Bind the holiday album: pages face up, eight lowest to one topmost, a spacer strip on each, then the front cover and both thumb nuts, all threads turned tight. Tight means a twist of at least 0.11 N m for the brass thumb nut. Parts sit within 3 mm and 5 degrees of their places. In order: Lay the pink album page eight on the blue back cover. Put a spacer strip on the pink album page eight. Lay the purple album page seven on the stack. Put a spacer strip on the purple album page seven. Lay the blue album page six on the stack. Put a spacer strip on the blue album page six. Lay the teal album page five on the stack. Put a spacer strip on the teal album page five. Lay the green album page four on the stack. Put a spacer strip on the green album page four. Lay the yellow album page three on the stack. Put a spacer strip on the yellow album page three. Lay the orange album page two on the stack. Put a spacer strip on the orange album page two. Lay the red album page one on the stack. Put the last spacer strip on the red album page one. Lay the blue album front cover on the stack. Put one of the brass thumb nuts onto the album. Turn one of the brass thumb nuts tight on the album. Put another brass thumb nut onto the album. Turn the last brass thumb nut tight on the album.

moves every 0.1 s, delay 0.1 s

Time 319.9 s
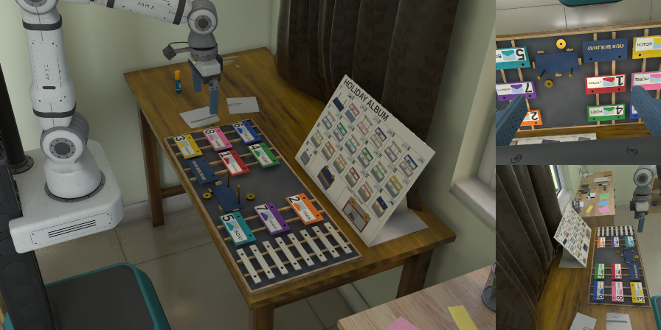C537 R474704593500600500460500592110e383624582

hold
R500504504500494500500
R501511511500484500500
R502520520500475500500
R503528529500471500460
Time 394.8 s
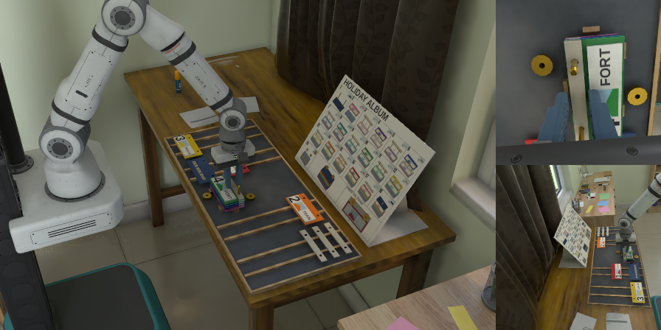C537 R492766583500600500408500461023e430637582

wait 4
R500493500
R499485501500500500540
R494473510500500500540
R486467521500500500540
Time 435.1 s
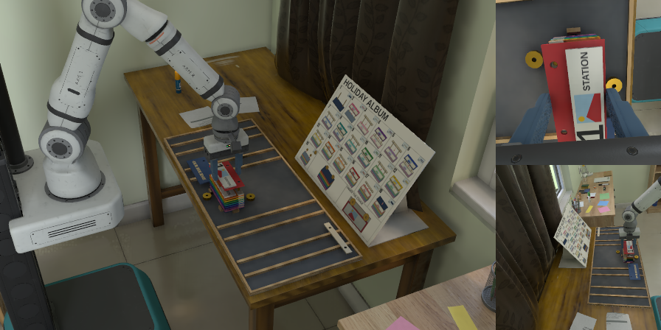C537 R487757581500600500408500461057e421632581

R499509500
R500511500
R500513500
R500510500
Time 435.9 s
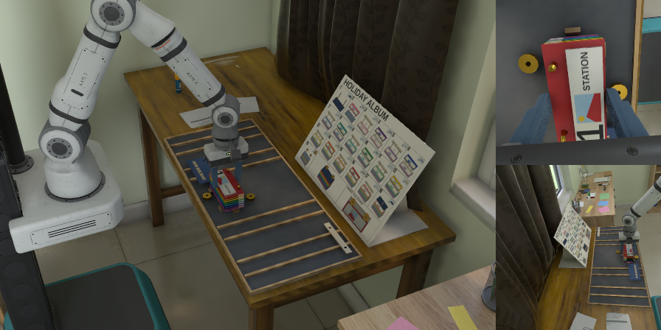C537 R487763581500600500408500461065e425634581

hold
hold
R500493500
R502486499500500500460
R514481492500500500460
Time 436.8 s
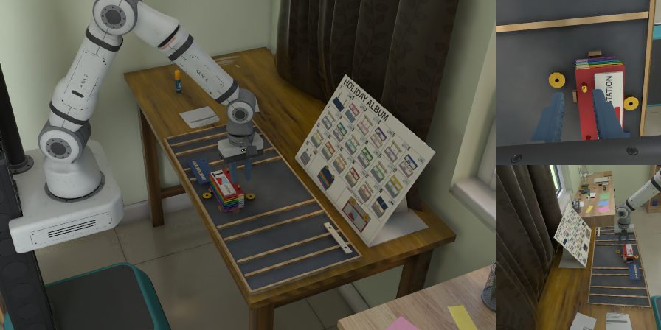C537 R502756572500600500408500461022e431637578

R553508470
R552508470
R552508470
R552509471
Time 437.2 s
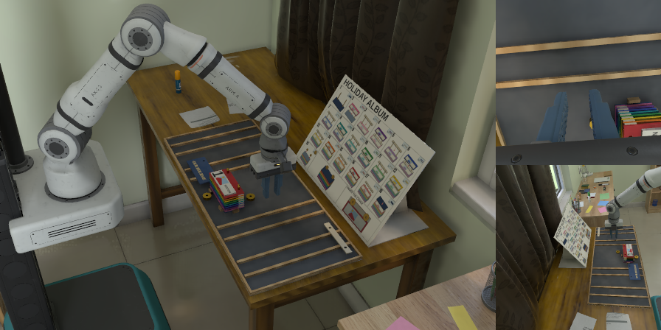C537 R520759562499600500408499461022e442646573

R553509471
R553509471
R553508471
R552509472
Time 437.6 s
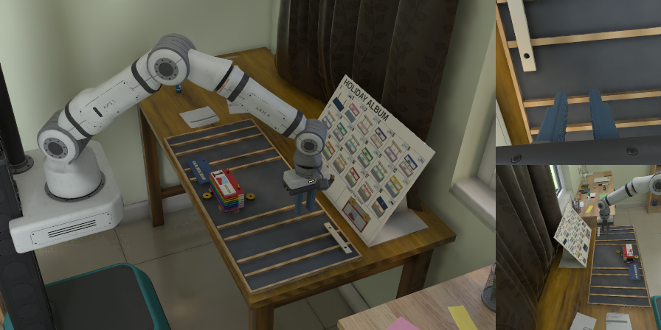C537 R541762550499600500408499461022e457661566

R550510472
R539512478
R526512486
R513508494
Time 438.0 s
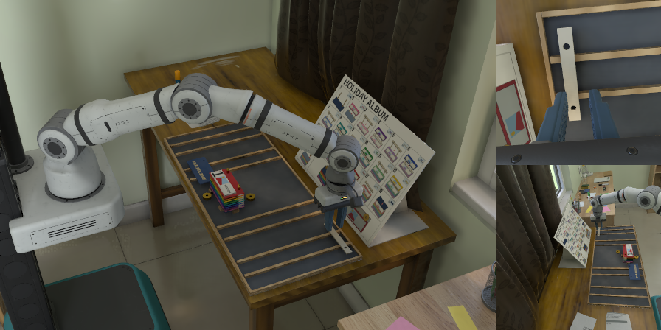C537 R559767539499600500408499461022e471686560

R505503497
hold
hold
hold
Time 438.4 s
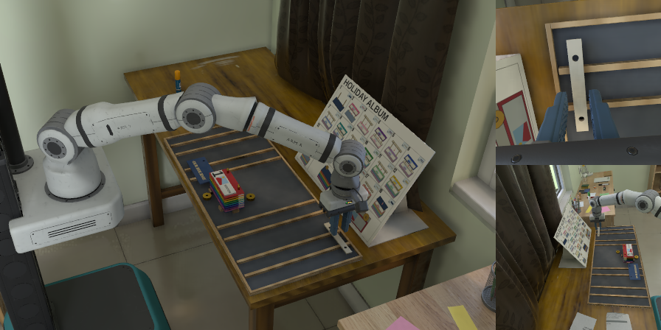C537 R560768538500600500408500461022e472689559

R499508501
R499515501
R499517500
R500511500
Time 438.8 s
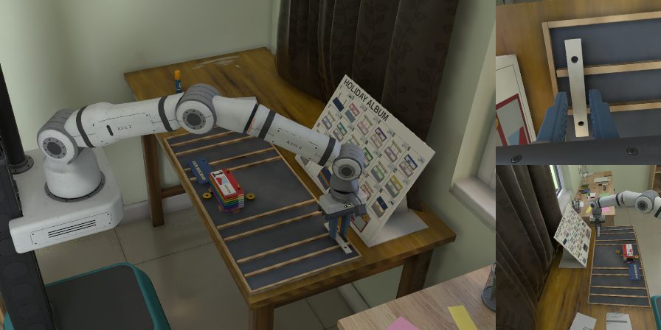C537 R560773538500600500408500461022e472690559

hold
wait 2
R500500500500500500478
hold
hold
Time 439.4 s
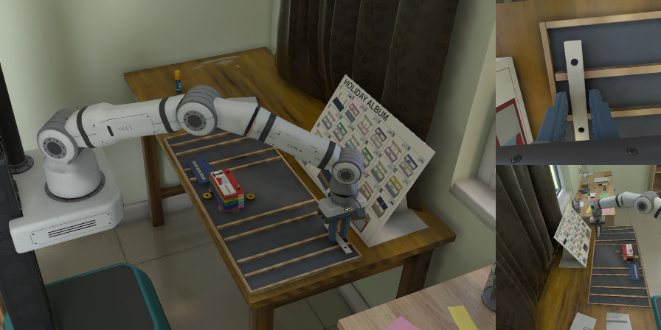C537 R560774539500600500408500461022e473690559

hold
hold
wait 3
R500492500
R498486501
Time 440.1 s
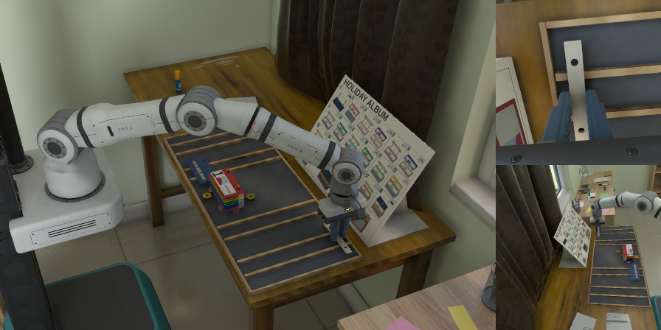C537 R560774539500600500408500461015e473690559

R486481508
R471483518
R459484526
R454486529
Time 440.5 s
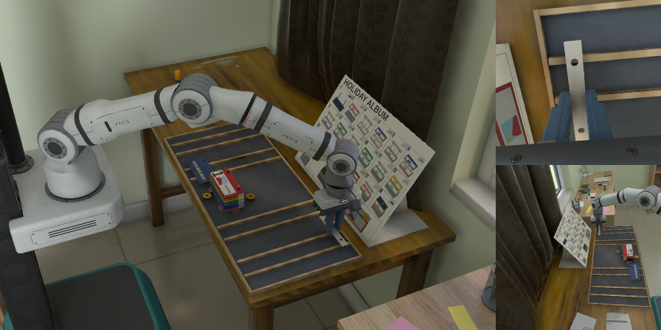C537 R553767543500600500408500461015e466674563

R452488530
R451488530
R451488530
R452489530
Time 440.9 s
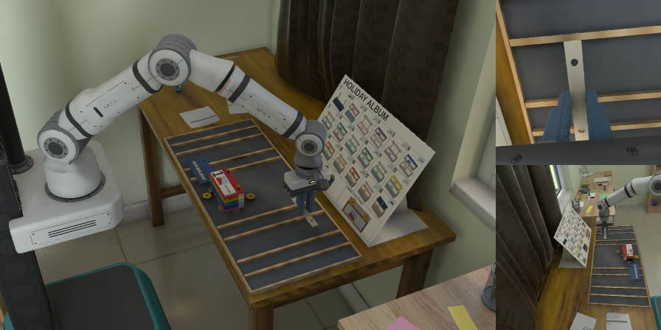C537 R534762555500600500408500461015e452655570

R452489530
R451490531
R451491530
R451493530
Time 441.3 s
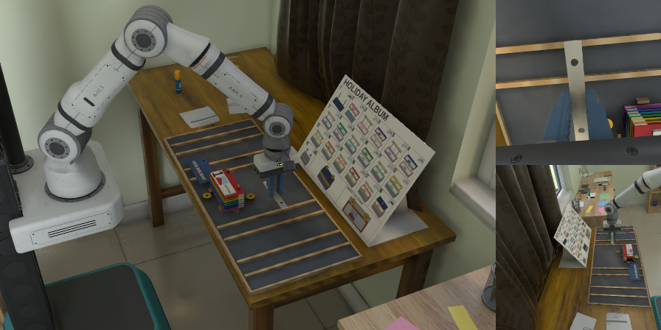C537 R515758568500600500408500461015e439642576

R452495530
R454496529
R463498524
R474499517
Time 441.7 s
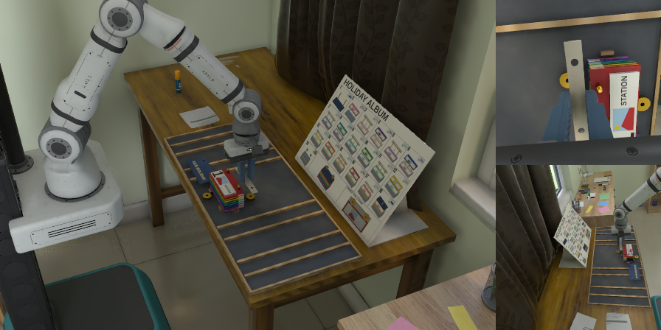C537 R496756580500600500408500461015e426635581

R487500508
R495500503500500500500
hold
hold
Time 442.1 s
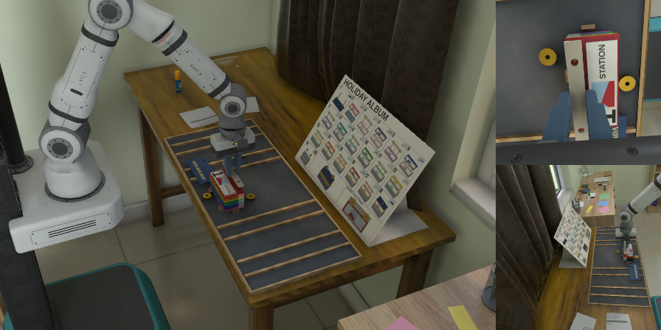C537 R491756583500600500408500461015e424633582

hold
R501501499
R501504499
R500507500
R500509500
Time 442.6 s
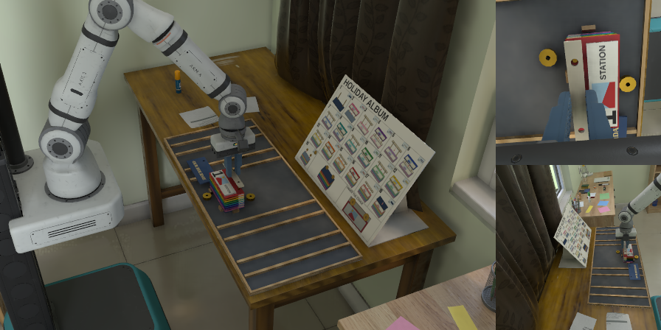C537 R492757583500600500408500461015e425634582

R500508500
R500507500
R500505500
R500504500500500500510
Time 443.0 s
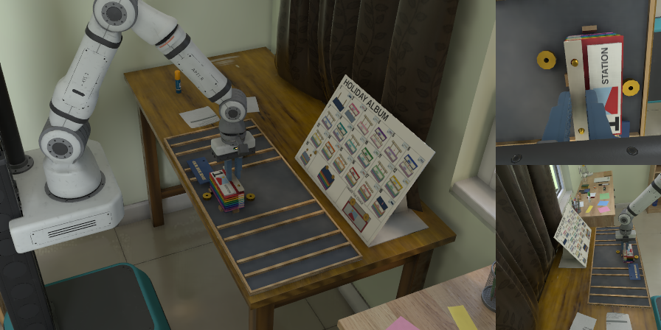C537 R492760583500600500408500461015e426635582

R500504500500500500508
hold
hold
hold
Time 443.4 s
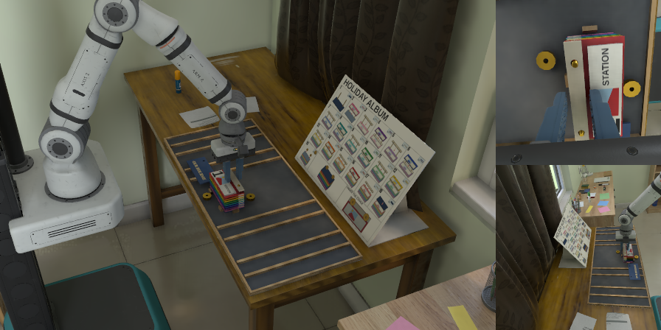C537 R492761583500600500408500461023e427635582

hold
hold
R500500500500500500493
hold
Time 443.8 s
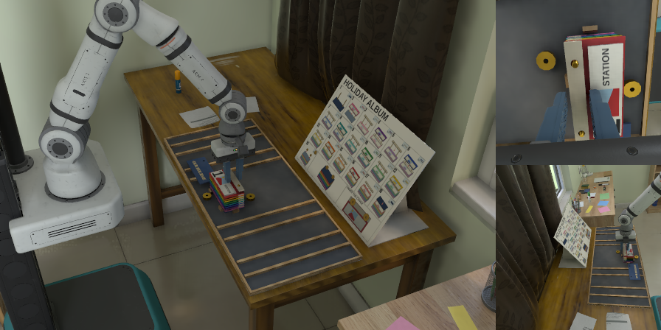C537 R492761583500600500408500461019e427635582

R500500500500500500507
hold
hold
hold
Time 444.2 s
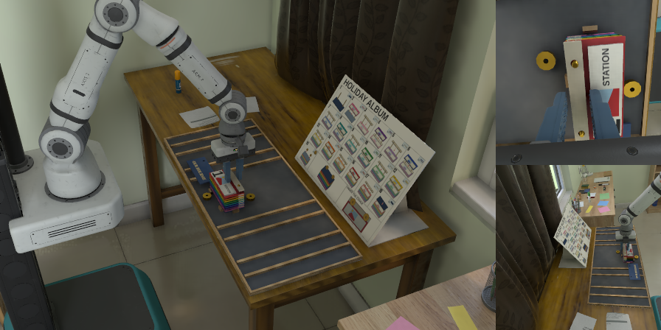C537 R492761583500600500408500461023e427635582

hold
hold
R500500500500500500477
hold
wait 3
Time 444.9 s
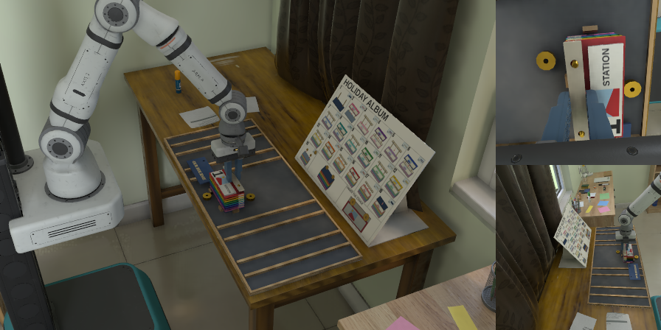C537 R492761583500600500408500461016e427635582

hold
R499499500
hold
R499499501
hold
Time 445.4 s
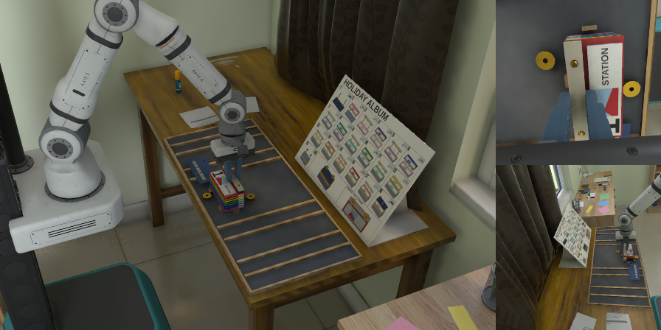C537 R491761583500600500408500461015e427635582

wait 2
R500500499
R500500499500501500510
R500500499500501500508
R500500500
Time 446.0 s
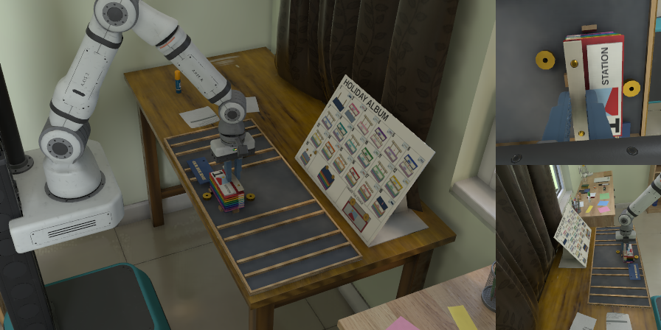C537 R491761583500600500408500462018e427635582

hold
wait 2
R500493500
R498487502500500500540
R488485514500500500540
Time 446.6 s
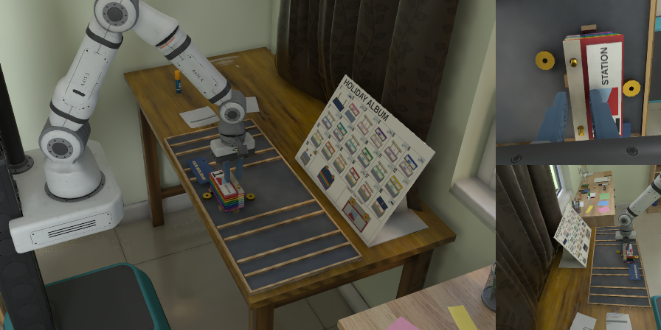C537 R491759583500600500408500462023e425634582

R475489527500499500540
R465498538500499500539
R461507541
R461518542
